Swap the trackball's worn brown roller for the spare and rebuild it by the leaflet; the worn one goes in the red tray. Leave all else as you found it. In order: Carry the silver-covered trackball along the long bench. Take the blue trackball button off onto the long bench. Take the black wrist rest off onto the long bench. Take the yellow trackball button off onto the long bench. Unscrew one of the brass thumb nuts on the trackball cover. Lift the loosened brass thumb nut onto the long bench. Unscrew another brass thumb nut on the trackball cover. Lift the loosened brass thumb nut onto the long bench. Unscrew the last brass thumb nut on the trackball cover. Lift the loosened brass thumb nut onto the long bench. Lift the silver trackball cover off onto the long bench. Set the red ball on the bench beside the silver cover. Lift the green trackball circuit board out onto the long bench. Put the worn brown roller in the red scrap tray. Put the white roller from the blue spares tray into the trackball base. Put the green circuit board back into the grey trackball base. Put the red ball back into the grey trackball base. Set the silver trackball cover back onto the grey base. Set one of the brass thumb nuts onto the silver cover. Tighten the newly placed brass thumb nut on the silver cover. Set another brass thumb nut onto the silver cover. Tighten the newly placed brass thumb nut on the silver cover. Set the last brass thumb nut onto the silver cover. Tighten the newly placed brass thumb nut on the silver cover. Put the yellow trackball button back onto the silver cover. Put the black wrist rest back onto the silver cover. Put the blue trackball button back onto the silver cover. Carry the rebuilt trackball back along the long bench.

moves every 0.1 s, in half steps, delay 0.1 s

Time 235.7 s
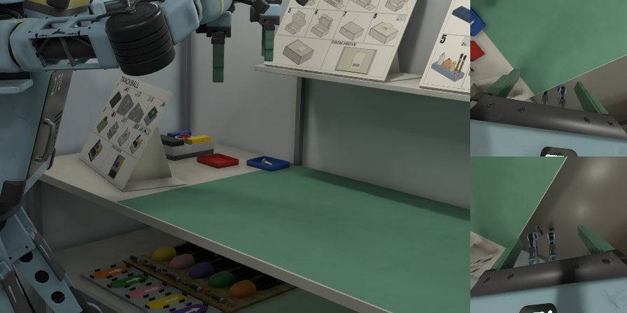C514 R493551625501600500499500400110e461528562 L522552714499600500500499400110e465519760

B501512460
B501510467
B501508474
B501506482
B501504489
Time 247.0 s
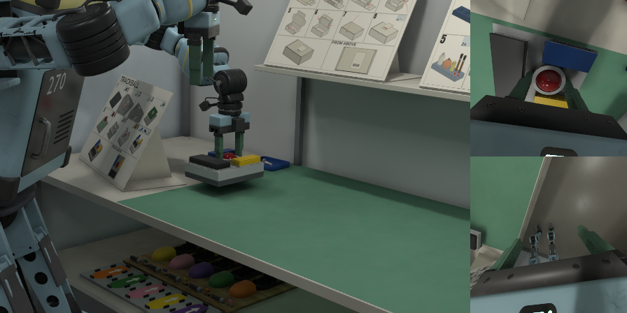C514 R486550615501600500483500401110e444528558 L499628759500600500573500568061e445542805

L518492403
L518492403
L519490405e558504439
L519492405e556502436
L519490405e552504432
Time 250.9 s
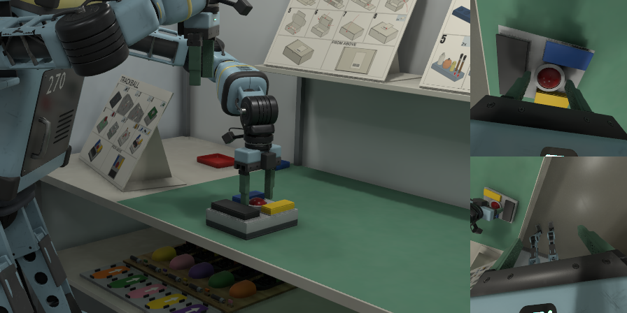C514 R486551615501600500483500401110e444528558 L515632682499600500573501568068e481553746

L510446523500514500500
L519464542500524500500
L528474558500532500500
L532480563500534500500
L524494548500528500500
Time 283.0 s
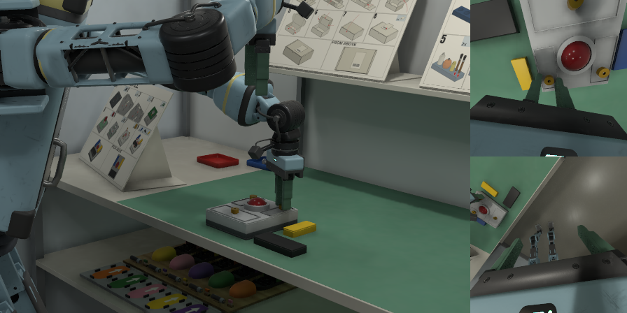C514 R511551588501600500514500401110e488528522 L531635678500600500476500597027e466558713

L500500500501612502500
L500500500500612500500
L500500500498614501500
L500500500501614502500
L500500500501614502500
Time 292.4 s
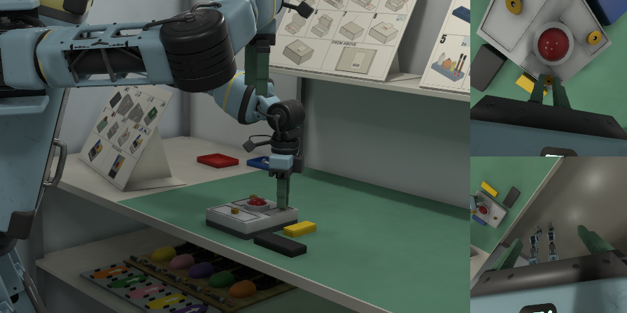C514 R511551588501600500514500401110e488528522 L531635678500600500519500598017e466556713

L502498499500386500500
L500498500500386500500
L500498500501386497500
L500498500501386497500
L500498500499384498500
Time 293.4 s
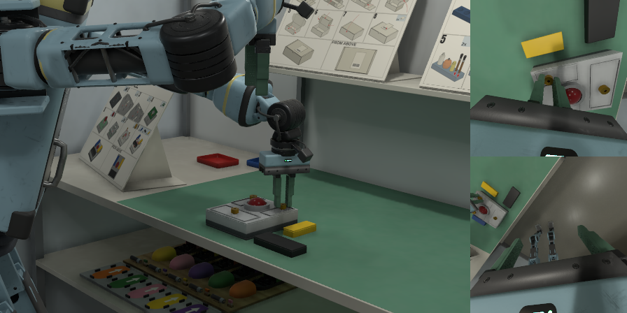C514 R511551588501600500514500401110e488528522 L531635678500600500407500463017e465560713

L500498500500496500500
hold
hold
L500498500500550500510
L500498500500600500500
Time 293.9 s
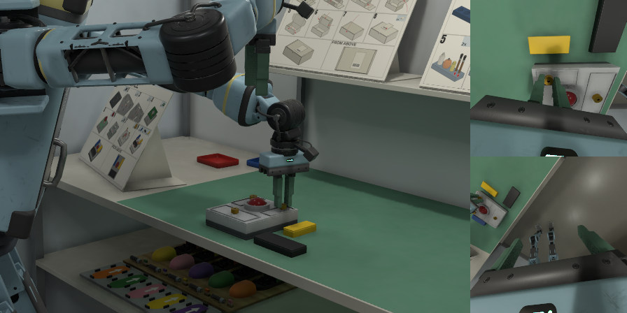C514 R511551588501600500514500401110e488528522 L531635678500600500410500457018e465559713

L500500500501618502500
L500502500501618502500
L500500500501616502500
L500500500501614502500
L500500500500614500500
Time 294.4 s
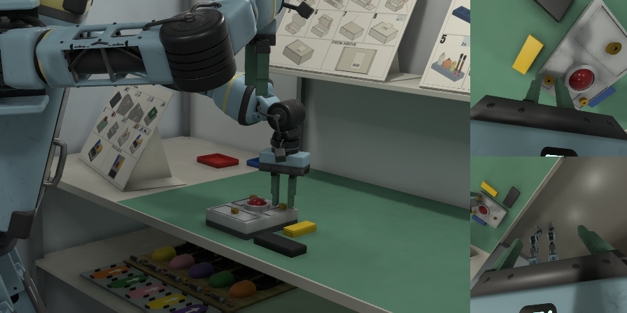C514 R511551588501600500514500401110e488528522 L531635678500600500414500551027e466558713

L500500500500614500500
L500500500500614500500
L499500498501614502500
L500500500501612502500
L500498500500612500500
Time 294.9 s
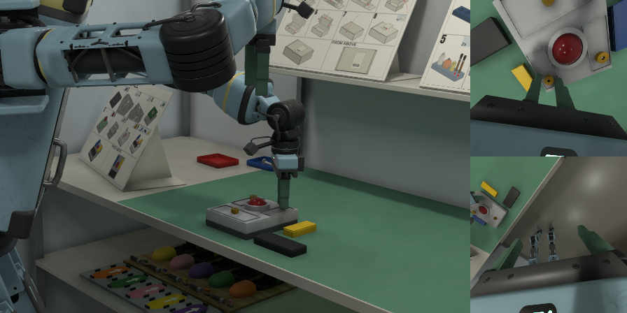C514 R511551588501600500514500401110e488528522 L531635678500600500504500600027e466557713

L500500500500614500500
L500500500501614502500
L500500500501614502500
L500500500501612502500
L500500500501612502500
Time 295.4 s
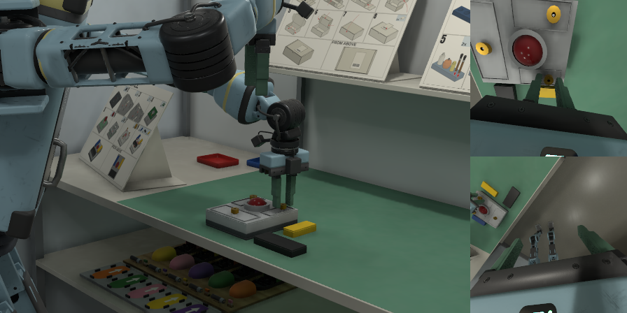C514 R511551588501600500514500401110e488528522 L531635678500600500593500536027e466556713

L500500500498614501500
L500500500498614501500
L500500500501614502500
L500500500501612502500
L500500500500612500500
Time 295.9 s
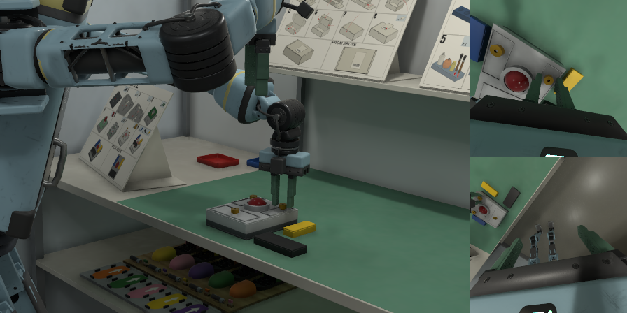C514 R511551588501600500514500401110e488528522 L531635678500600500583500444027e467555713

L500500500500614500500
L500498500500614500500
L500500500501606502485
L500500500501564502500
L502500499500514500500
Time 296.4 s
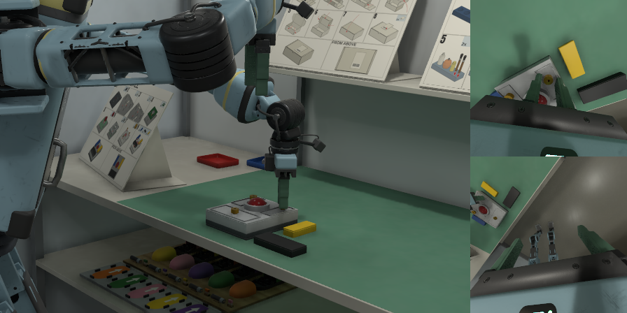C514 R511551588501600500514500401110e488528522 L531635678500600500493500400027e467555713

L502498499499454498500
L502498499499410498500e503494501
L502498499499390498500
L502498499499386498500
L500498500499386498500
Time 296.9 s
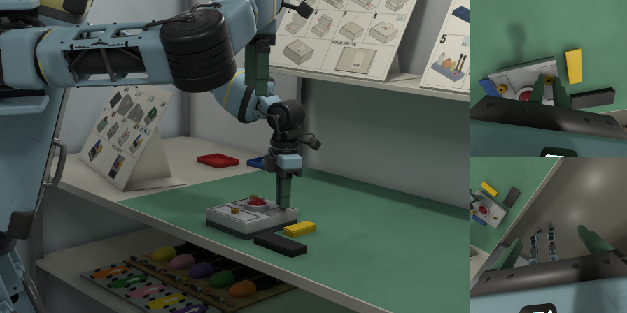C514 R511551588501600500514500401110e488528522 L531635678500600500548500412018e467554713

L500498500499386498500
L500498500499386498500
L500498500499388498500
L500498500499388498500
L500498500500386500500
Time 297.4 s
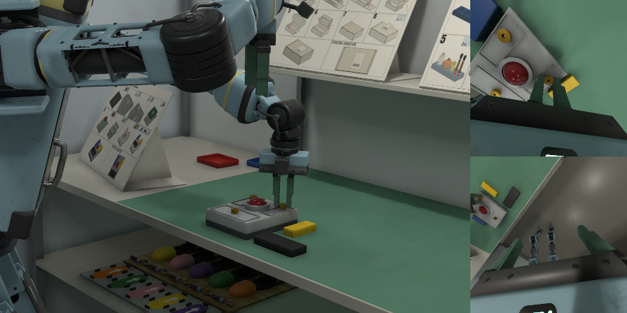C514 R511551588501600500514500401110e488528522 L531635678500600500599500489018e467555713

L500498500500386500500
L500498500499386498500
L500498500499386498500
L500498500500388500500e502496499
L500498500500388500500
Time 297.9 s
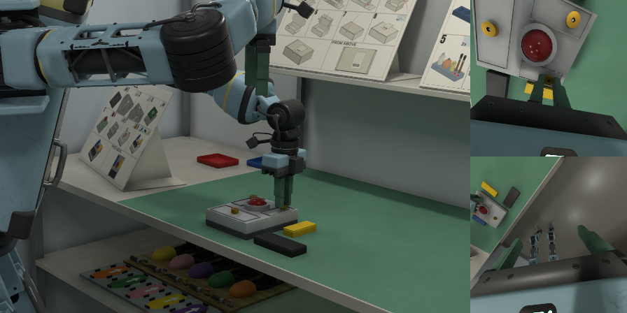C514 R511551588501600500514500401110e488528522 L531635678500600500548500588018e466556713

L500498500499386498500
L500500500499386498500
L500502500500388500500
L500500500500386500500
L500498500500386500500
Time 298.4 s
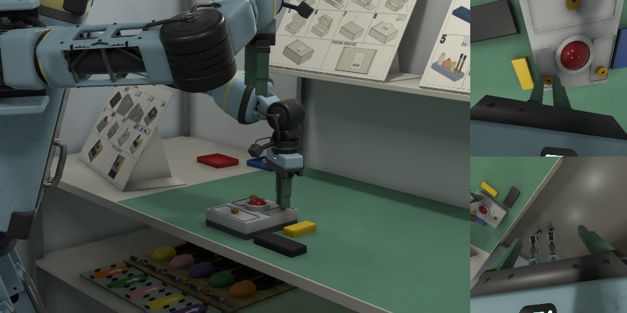C514 R511551588501600500514500401110e488528522 L531634678500600500447500585018e466557713

L500500500500386500500
L500500500500384500500
L500500500499382498500
L500500500499382498500
L500500500500390500500
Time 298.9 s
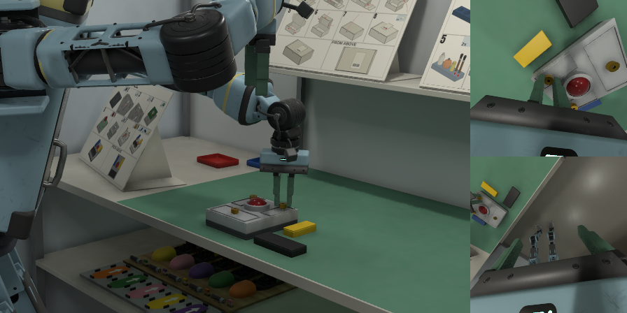C514 R511551588501600500514500401110e488528522 L531634678500600500400500492018e465559714

L500496500500430500500
L500494500
L500486500
L500482500500500500500
L500488500
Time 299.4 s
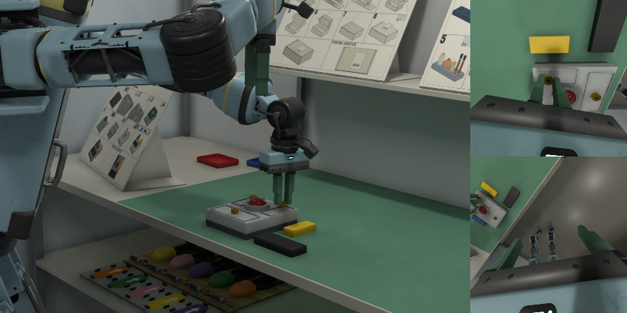C514 R511551588501600500514500401110e488528522 L531633678500600500412500452018e465559714

hold
hold
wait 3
L502502499
hold
hold
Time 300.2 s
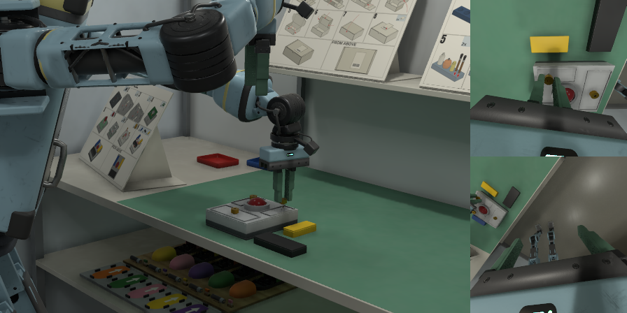C514 R511551588501600500514500401110e488528522 L531632678500600500412500452018e465558714

hold
L500478500
L500460500500502500500e502472510
L502454504500516500500
L501462511501538502500
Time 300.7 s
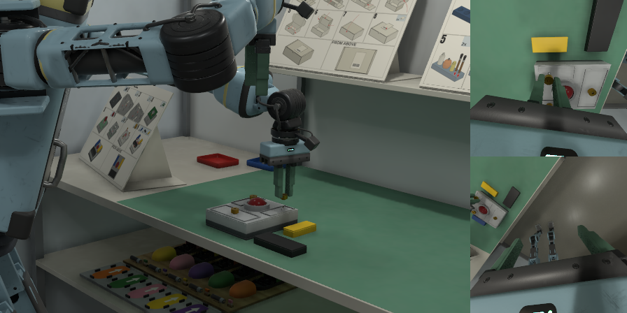C514 R511550588501600500514500401110e488528522 L532627678500600500412500453018e465556715

L505482520501568502500
L508498527500592500500
L507508530500604500500
L509506529500606500500
L509506529501604502500
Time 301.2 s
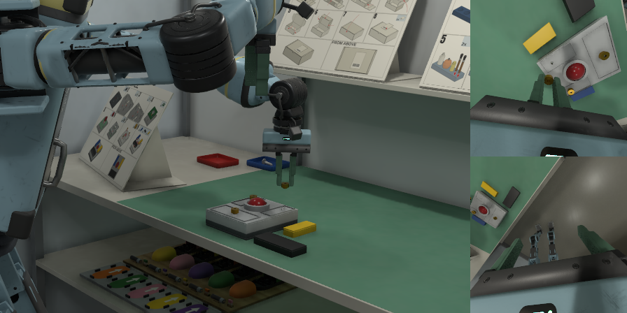C514 R511551588501600500514500401110e488528522 L533623684500600500402500518018e465552718

L509506529501604502500
L509506529500604500500
L509506529500602500500
L509510529500602500500
L508516527500602500500
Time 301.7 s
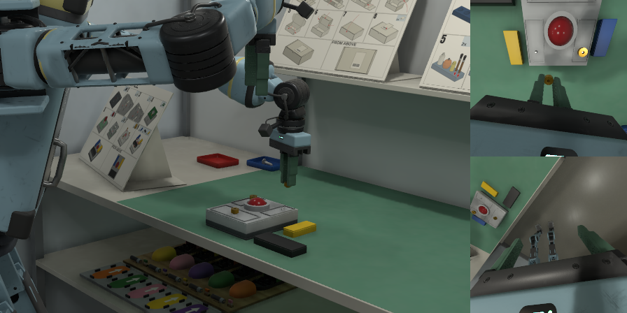C514 R511551588501600500514500401110e488528522 L535625693500600500469500595018e465552718

L506534523500588500500
L503556516502560499500
L501570508502532499500
L502570504
L503556501
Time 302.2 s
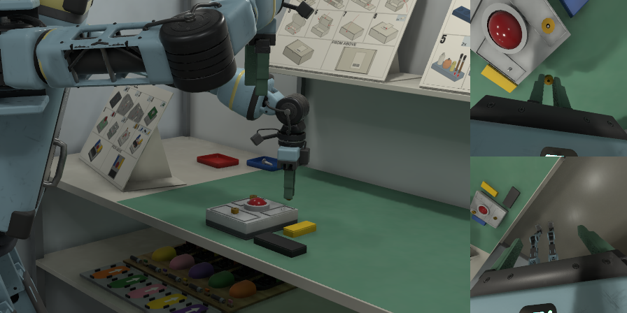C514 R511551588501600500514500401110e488528522 L537638697500600500526500597018e465560713

L500538500
L500520500
L500508500
hold
hold
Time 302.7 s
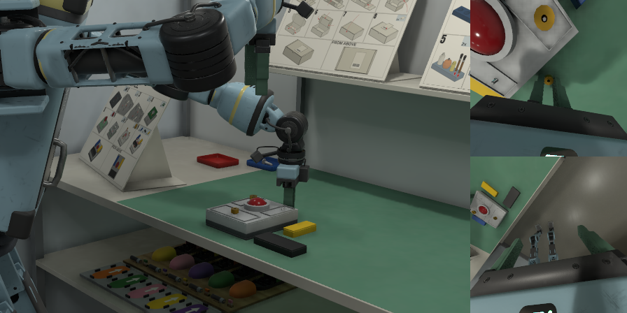C514 R511550588501600500514500401110e488528522 L537645697500600501526499597018e466563710

L499502498498502501510
hold
L500502500500500500500
hold
L500488500
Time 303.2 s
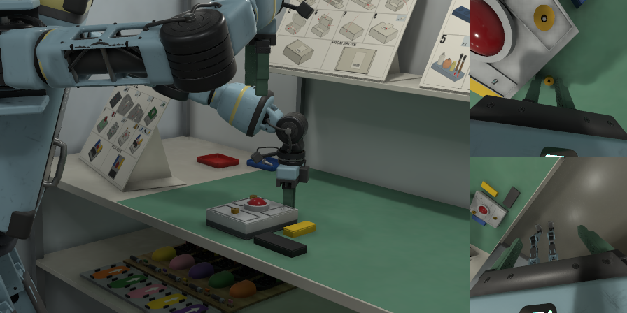C514 R511551588501600500514500401110e488528522 L537646697500600500526500597028e466563710

L500470500
L500446500500504500500
L498426501500510500500
L491424500500532500503
L483434501501566502500
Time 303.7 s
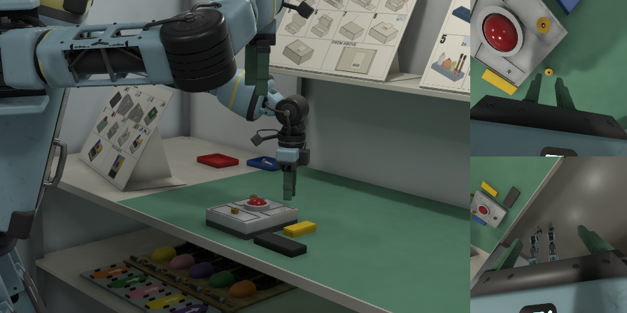C514 R511550588501600500514500401110e488528522 L536631697501600500537499593031e464555718

L478454499499592503500
L476476500499604503500
L471492500501608502500
L471498500501610502500
L473496499500612500500
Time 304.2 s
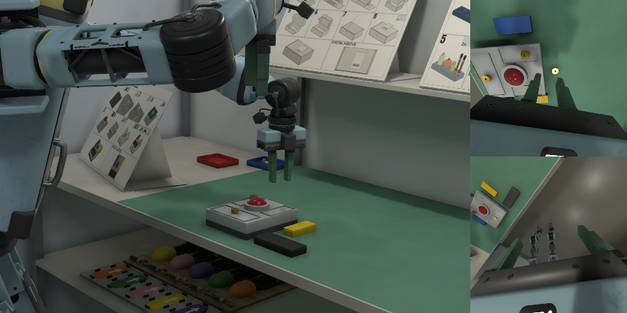C514 R511551588501600500514500401110e488528522 L530624697500600501594500533031e461551725

L473496499498612501500e487488524
L474498501501612502500e488486521
L473498499501612502500
L471496500501610502500
L473496499501610502500
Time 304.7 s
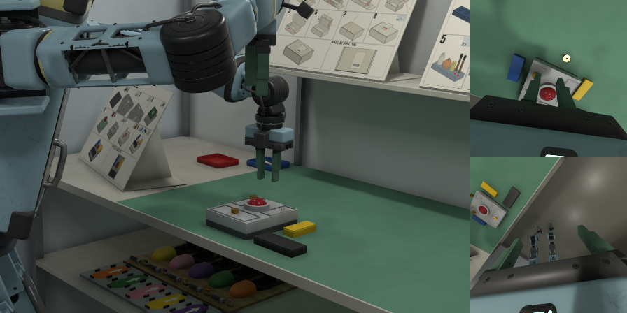C514 R511551588501600500514500401110e488528522 L521623697500600500568500427031e456548733

L473498499501610502500
L473498499501610502500
L476502500501596502500
L482512499501570502500
L489522501498540501500
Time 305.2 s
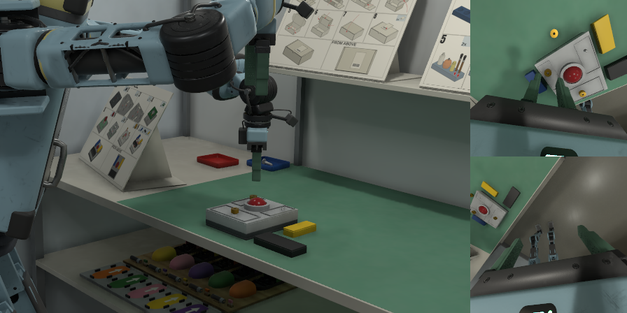C514 R511551588501600500514500401110e488528522 L515623697500600501489501401031e452547736

L496528500498516501500
L500524500500504500500
L502514499
L500506500
L500502500
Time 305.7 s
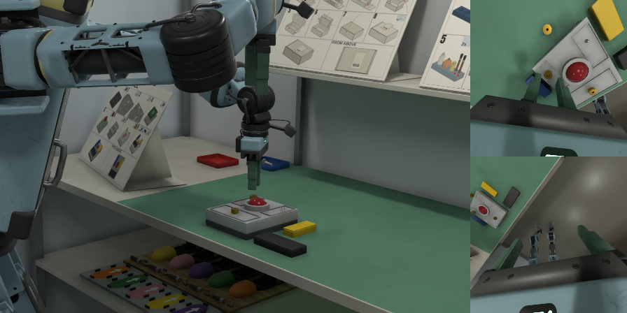C514 R511551588501600500514500401110e488528522 L514629697500600500477500403031e452550736

hold
hold
L500514500
L500528500
L498532501
L499526503500500500481
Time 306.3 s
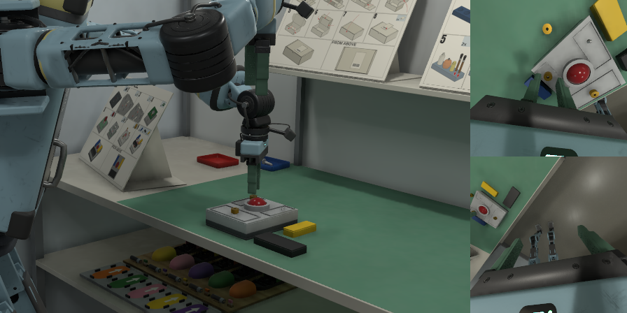C514 R511551588501600500514500401110e488528522 L514632697500600500477500403031e452551735

L498516501
L500506500
hold
L500500500500492500500
L500500500500450500500e503496497
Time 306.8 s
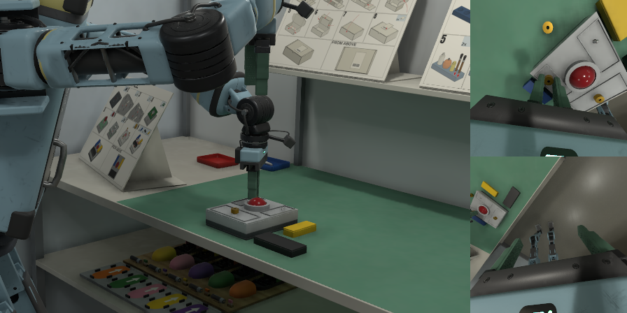C514 R511550588501600500514500401110e488528522 L514636697500600500477500403018e452553735

L500500500500406500500
L500500500500386500500
L500500500500382500500
L500500500499380498500
L500500500499380498500
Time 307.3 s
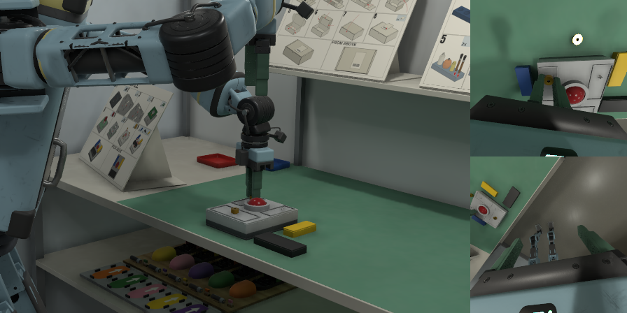C514 R511551588501600500514500401110e488528522 L514635697500600500554500416018e452554734

L500500500499382498500
L500500500500382500500e500502500
L500500500500380500500
L500500500499380498500
L500500500501382497500
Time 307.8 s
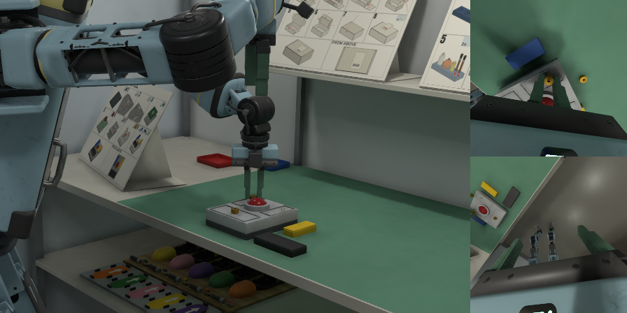C514 R511551588501600500514500401110e488528522 L514635697499600500599501513018e452555734

L500500500502382499500
L500500500500380500500
L500500500499380498500
L500500500499380498500e498504501
L500500500499382498500
